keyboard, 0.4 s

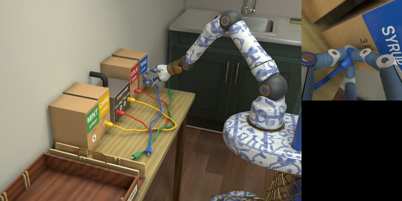R -2 777 1684, -78 53 32, 7 -43 90, 13, tips 0 -18 145, 7 3 144, -18 7 145. Camera 838, 1 47 88, 100 -2 0

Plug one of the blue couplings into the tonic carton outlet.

> d6 s2 x13
